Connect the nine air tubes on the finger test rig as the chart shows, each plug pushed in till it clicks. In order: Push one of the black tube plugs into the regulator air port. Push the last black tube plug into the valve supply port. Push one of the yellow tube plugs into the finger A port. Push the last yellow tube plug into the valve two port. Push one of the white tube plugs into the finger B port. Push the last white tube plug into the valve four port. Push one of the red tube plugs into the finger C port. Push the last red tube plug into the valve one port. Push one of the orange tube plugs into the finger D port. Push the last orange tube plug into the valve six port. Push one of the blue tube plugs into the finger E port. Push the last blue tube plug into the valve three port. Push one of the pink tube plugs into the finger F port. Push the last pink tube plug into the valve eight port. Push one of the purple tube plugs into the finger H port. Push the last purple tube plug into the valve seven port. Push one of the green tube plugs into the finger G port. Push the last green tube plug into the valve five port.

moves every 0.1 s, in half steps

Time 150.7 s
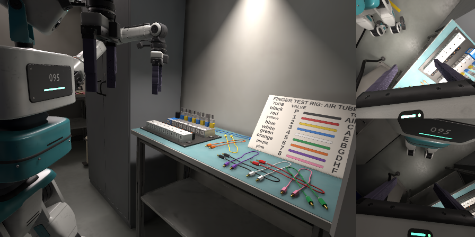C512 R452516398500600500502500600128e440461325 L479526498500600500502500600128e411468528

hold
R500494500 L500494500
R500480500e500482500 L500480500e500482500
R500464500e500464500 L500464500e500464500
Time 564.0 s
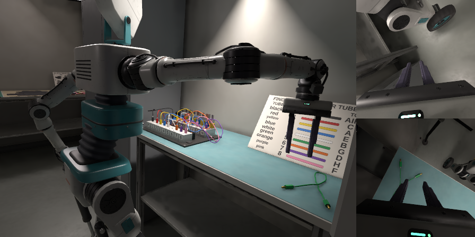C512 R603562413494599485410501543050e541495387 L380678547549585517418552477030e340553501

R517504456465486512500
R515502458465488512500
R516500460467488512500
R518500462467488510500
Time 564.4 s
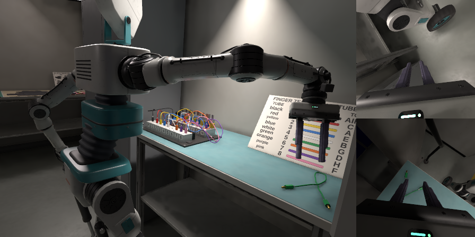C512 R607562403487591460406502534050e548494399 L380678547549585517418552477030e340553501

R518500462465488510500
R516498462465488510500
R520500461467486508500
R525512455473480507500
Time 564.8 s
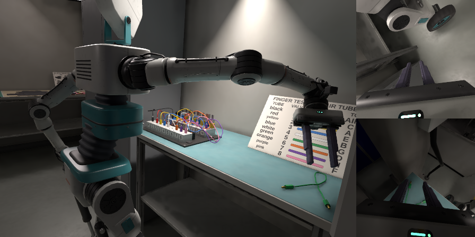C512 R611562395486576436403502524050e552497411 L380678547549585517418552477030e340553501

R529528450479476506500
R524554461487482506500
R514572480494488503500
R505550493
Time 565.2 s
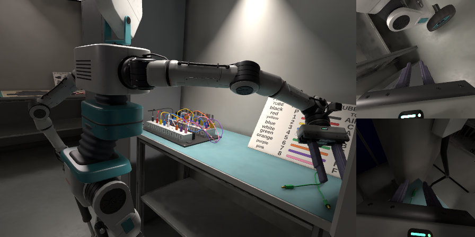C512 R615573387492568427401499511050e553504415 L380678547549585517418552477030e340553501

R502516498
hold
hold
hold
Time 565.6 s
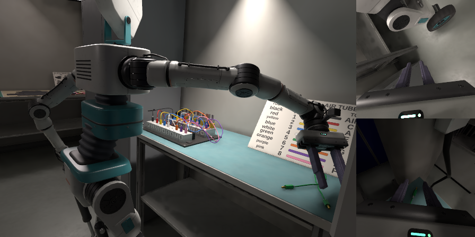C512 R616575386493568427400500510050e553505415 L380678547549585517418552477030e340553501

R501524508500498500478
R500546516500496500500
R500550516
R501544512
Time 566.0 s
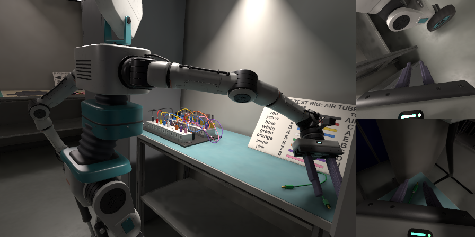C512 R616584389494568427400500508044e553510418 L380678547549585517418552477030e340553501

R501536508
R503528506
R502516502
hold
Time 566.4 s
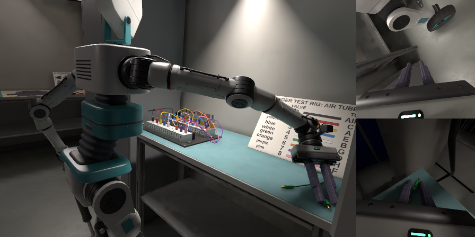C512 R616589390494568427400500508028e553515422 L380678547549585517418552477030e340553501

R500504502502498500500
R500504502502498500472
hold
hold
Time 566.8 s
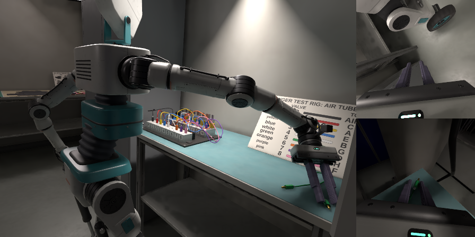C512 R616589390494568427400500508028e553514421 L380678547549585517418552477030e340553501

hold
hold
hold
hold
hold
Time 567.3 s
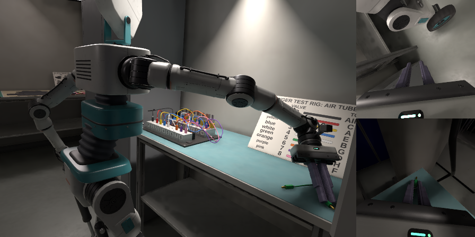C512 R616589390495568427400500507012e553514421 L380678547549585517418552477030e340553501

R499468506512502499500
R496432515524504497500
R489424525532508494500
R484438540533512492500
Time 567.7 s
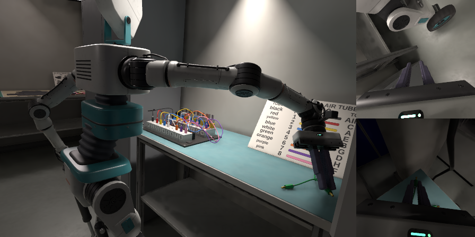C512 R615578394495579438401502510012e551503409 L380678546549585517418552477030e340553501

R484452550533514492500
R482460554533516492500
R480462557533516492500
R481462559535514492500e481484458
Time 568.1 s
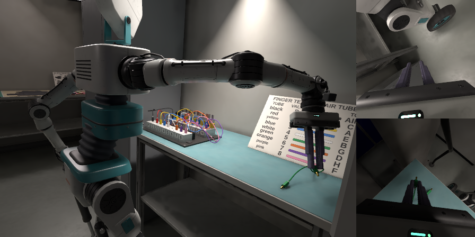C512 R611568406495592461403504522012e548498398 L380678547549585517418552477030e340553501

R481462559535514492500e482482462
R483462558536512494500e482488466
R483462558536512494500e482498466
R484462556536512494500e482506466
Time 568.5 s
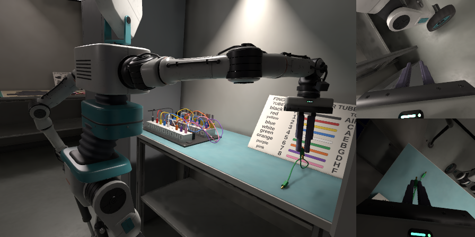C512 R607559419499599488405503533012e543495389 L380678547549585517418552477030e340553501

R484464552536510494500e480506466
R486464552536510494500e478506466
R486460554536512496500
R483458558536514496500
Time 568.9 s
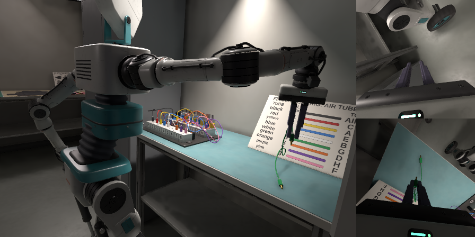C512 R604550431503599514409497541012e538497382 L380678547549585517418552477030e340553501

R481452565536516496500
R478444571534518498500
R476440575532520500500
R476440573532520500500
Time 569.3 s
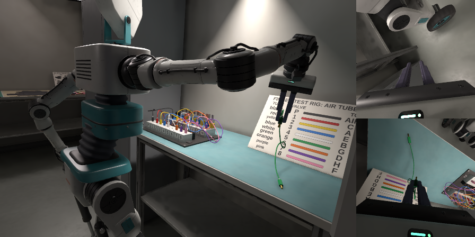C512 R599539446509592538415487551012e535499378 L380678547549585517418552477030e340553501

R478440571532520502500
R478444569531520505500
R470454576527520505500
R459466583519518504500
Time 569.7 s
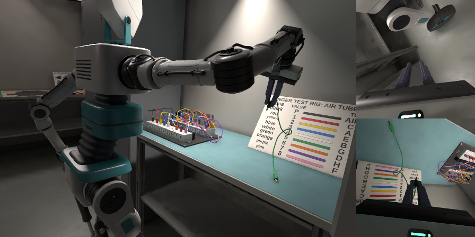C512 R593527462515582556425473560012e533499376 L380678547549585517418552477030e340553501

R447490585502510502500
R439514583490504501500
R439528581484502500500e529468541
R439530580483500496500
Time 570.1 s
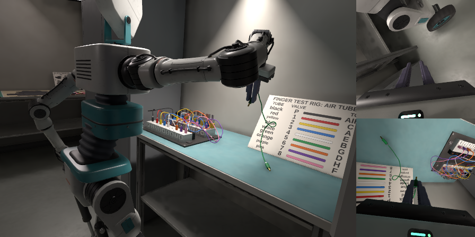C512 R580528481517584551428476565012e538495382 L380678547549585517418552477030e340553501

R439528580487500491500
R439532580489502489500
R439530581492502487500
R439528583494502485500
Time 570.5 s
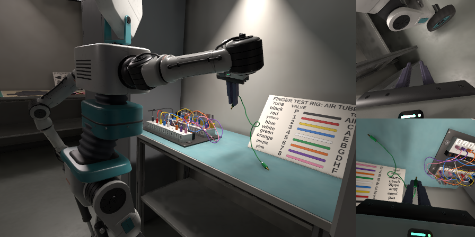C512 R567535498525587542428488568012e545488396 L380678547549585517418552477030e340553501

R441528583498504482500e526466584
R441528583502504482500e521468592
R441526583506504481500e515474599
R443528585508504483500e511482610
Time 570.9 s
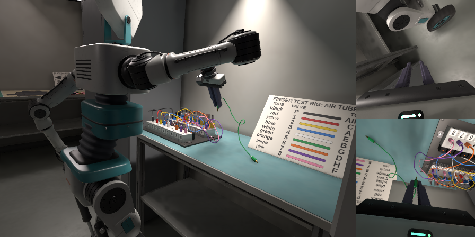C512 R553541517539582541429498570012e550481418 L380678547549585517418552477030e340553501

R446528587510504483500e504492618
R450532586512504484500e496502619
R453540586513506486500e488514620
R461548579513506486500e481526615
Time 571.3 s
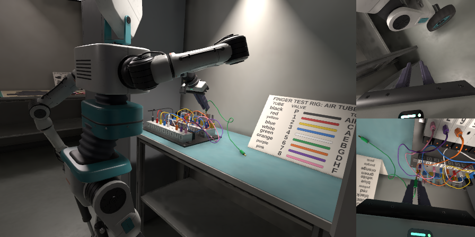C512 R542549536550573546432501573012e549481445 L380678547549585517418552477030e340553501

R473562561511506489500e484540590
R487572542507504493500e489550564
R503570524e496546535
R512558513502500500500e501534512
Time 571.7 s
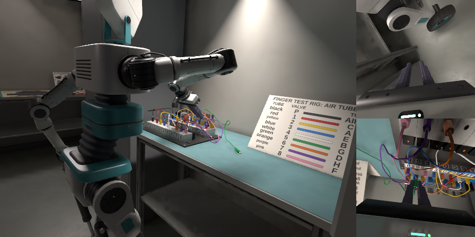C512 R538563547556568548434501575012e546491461 L380678546549585517418552477030e340553501

R511534505
R504510500
hold
hold
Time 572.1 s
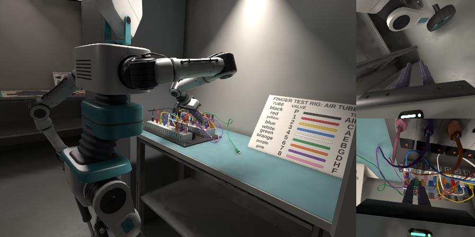C512 R539568547556567548434501575012e546494461 L380678547549585517418552477030e340553501

hold
hold
hold
hold
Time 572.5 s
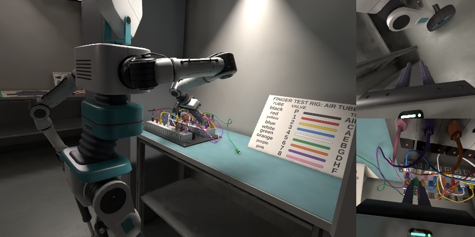C512 R539567547556567548434501575012e546494461 L380678547549585517418552477030e340553501

hold
hold
hold
hold
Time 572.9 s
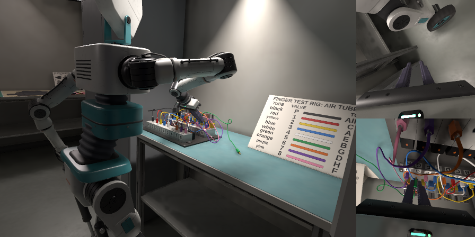C512 R539567547556567548434501575012e546494461 L380678547549585517418552477030e340553501

hold
hold
hold
hold
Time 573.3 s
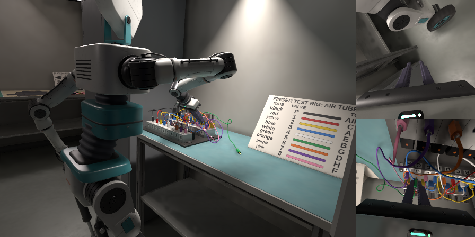C512 R539567547556567548434501575012e546494461 L380678547549585517418552477030e340553501

hold
hold
hold
hold
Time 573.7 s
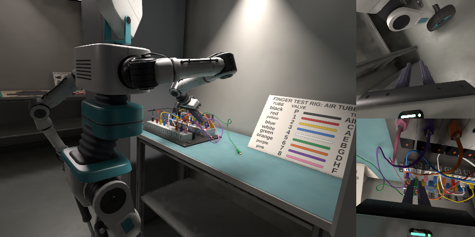C512 R539567547556567548434501575012e546494461 L380678547549585517418552477030e340553501

hold
hold
hold
hold
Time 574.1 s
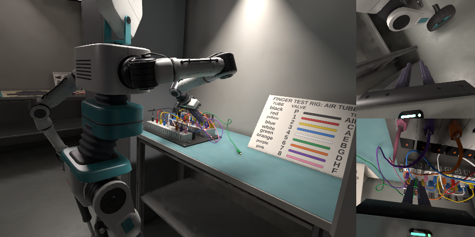C512 R539567547556567548434501575012e546494461 L380678547549585517418552477030e340553501

hold
hold
hold
hold
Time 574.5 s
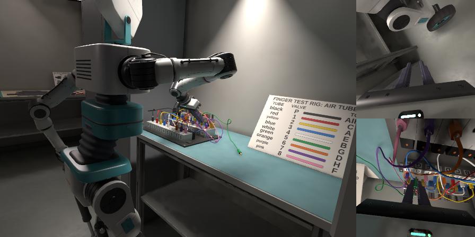C512 R539567547556567548434501575012e546494461 L380678547549585517418552477030e340553501

hold
hold
hold
hold
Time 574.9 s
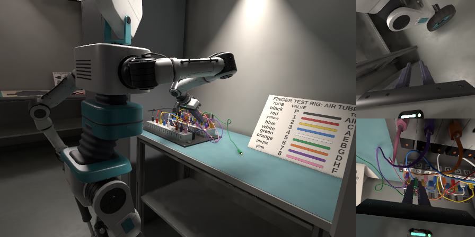C512 R539567547556567548434501575012e546494461 L380678547549585517418552477030e340553501

hold
hold
hold
hold
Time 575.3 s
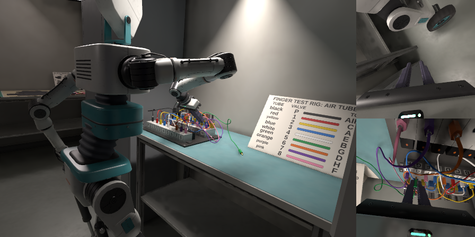C512 R539567547556567548434501575012e546494461 L380678547549585517418552477030e340553501

hold
hold
hold
hold
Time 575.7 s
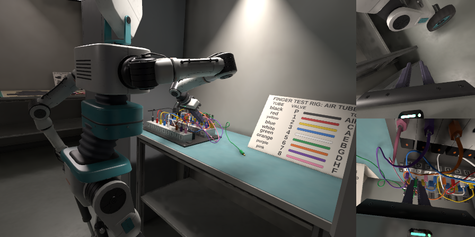C512 R539567547556568548434501575012e546494461 L380678547549585517418552477030e340553501

hold
hold
hold
hold
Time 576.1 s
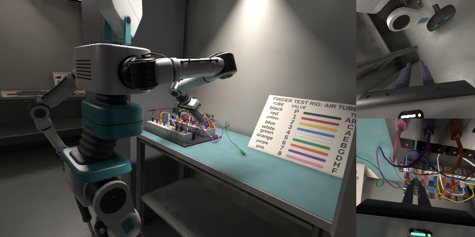C512 R539567547556567548434501575012e546494461 L380678547549585517418552477030e340553501

hold
hold
hold
hold
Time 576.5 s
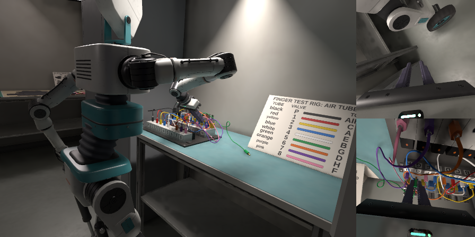C512 R539567547556568548434501575012e546494461 L380678547549585517418552477030e340553501

hold
hold
hold
hold
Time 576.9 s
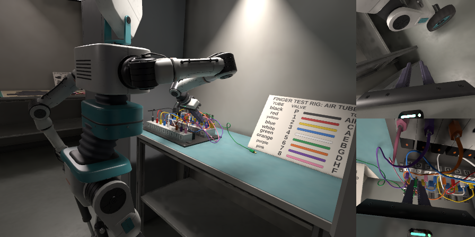C512 R539567547556568548434501575012e546494461 L380678547549585517418552477030e340553501

hold
hold
hold
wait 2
R498506498
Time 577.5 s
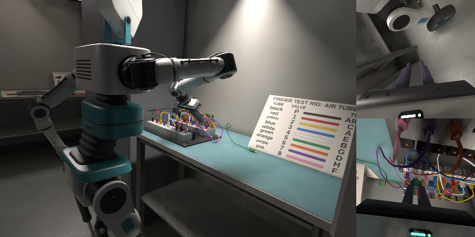C512 R539568547556567548434501575012e546494461 L380678547549585517418552477030e340553501

R496510496
R498512498
R500510500
R500508502
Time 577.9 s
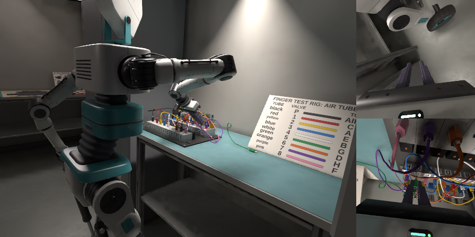C512 R539570547556567548434501575012e546495461 L380678547549585517418552477030e340553501

R502506502
R504506504
R504506504
R502504502
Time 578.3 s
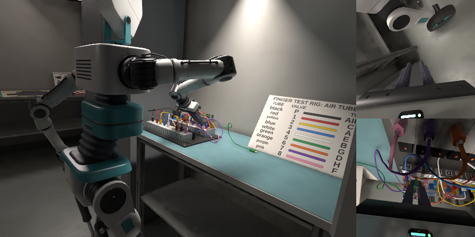C512 R540571547556567548434501575012e546496462 L380678547549585517418552477030e340553501

R500506500
R500510500
R498512500
hold
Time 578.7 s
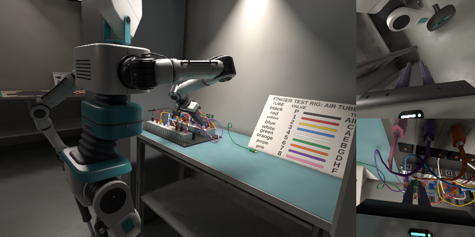C512 R540571547557566549434501575012e546496462 L380678546549585517418552477030e340553501

hold
R500502500
R498492500
R496480496e500482496
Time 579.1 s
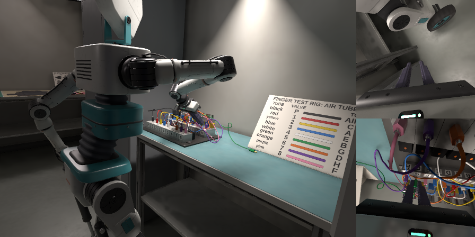C512 R539571548556568548434501575012e546496461 L380678547549585517418552477030e340553501

R495474494e500478496
R498484496
hold
hold
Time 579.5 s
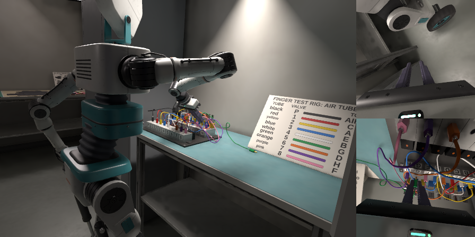C512 R539567547556568548434501575012e546493461 L380678547549585517418552477030e340553501

hold
hold
hold
hold
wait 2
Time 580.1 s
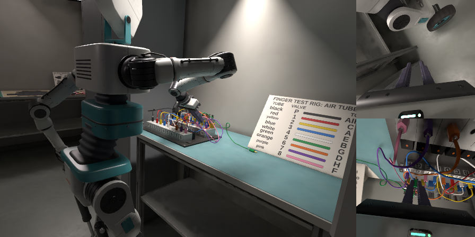C512 R539567547556567548434501575012e546493461 L380678547549585517418552477030e340553501

R500506500
R502514502
R502516502
R502512502
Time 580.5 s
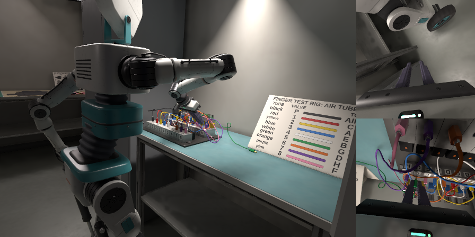C512 R539570547556568548434501575012e546495461 L380678547549585517418552477030e340553501

R502508502
R502506502
R502504504
R504504504
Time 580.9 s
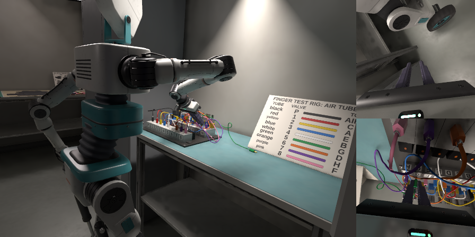C512 R540571548556567548434501575012e546496462 L380678547549585517418552477030e340553501

R502506502
R500508500
R498508498
R498510496
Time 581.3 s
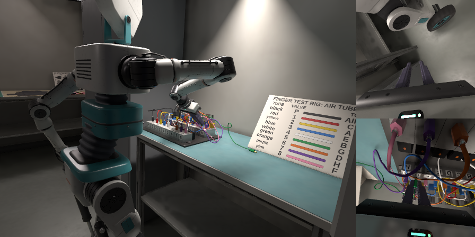C512 R540572548556567549434500575012e546497462 L380678547549585517418552477030e340553501

hold
hold
hold
R498514496
R498522496
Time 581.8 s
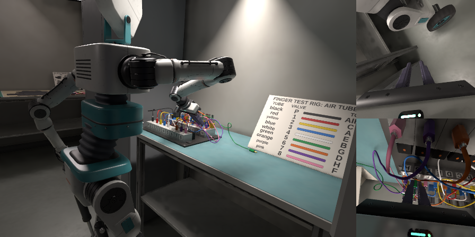C512 R540573548557566549434500575012e546497462 L380678547549585517418552477030e340553501

R498526496
R498528496
R498532496
R498534496e498508504
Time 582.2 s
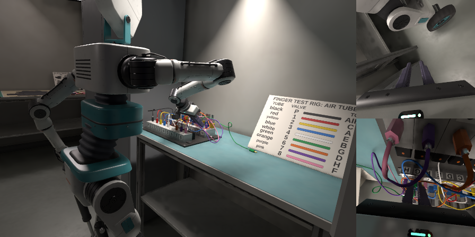C512 R540575548557565550434500575012e546499463 L380678546549585517418552477030e340553501

hold
hold
hold
R498520496
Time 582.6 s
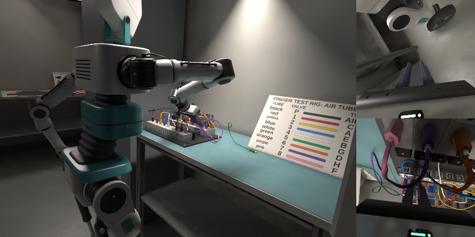C512 R540575548558565550434500575012e545499463 L380678546549585517418552477030e340553501

R498510496
R498502496
R498498496
R498496496
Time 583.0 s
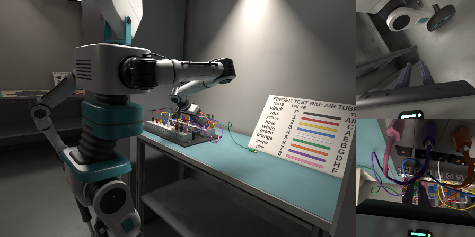C512 R540575548556567549434500575012e546498462 L380678547549585517418552477030e340553501

hold
hold
hold
hold
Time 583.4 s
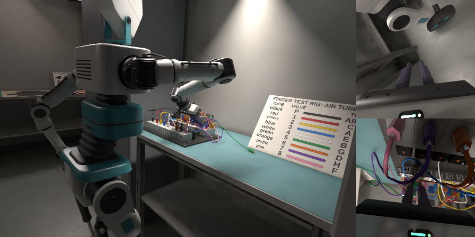C512 R540575548556567549434500575012e546498462 L380678547549585517418552477030e340553501

hold
hold
hold
hold
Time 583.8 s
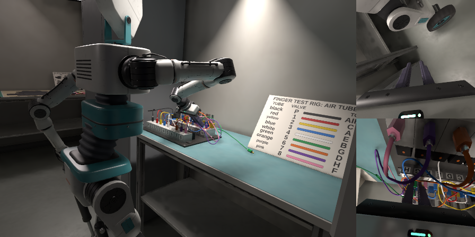C512 R540575548556567549434500575012e546498462 L380678547549585517418552477030e340553501

hold
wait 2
R497496494500500500510
hold
hold
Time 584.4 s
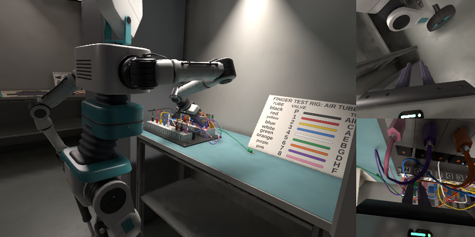C512 R540575548556567549434500575016e546498462 L380678547549585517418552477030e340553501

hold
R496492496
R484472488
R473448479e497460494
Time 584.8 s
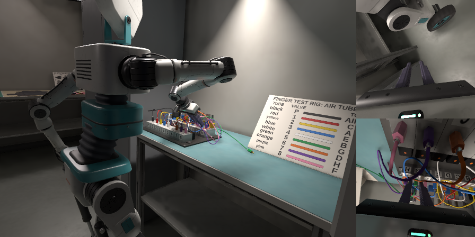C512 R538571546556567549434500575022e546496461 L380678547549585517418552477030e340553501

R473426477
R482412480498498498520
R500406482493494495500
R520412484489490489528
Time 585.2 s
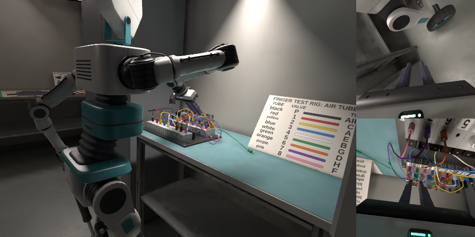C512 R535553541556567549432503573022e546485456 L380678547549585517418552477030e340553501

R543438485484486484500e499452460
R559464487480482480500e501464460
R567476486475480479500e504476461
R566482482474482481500e502482466
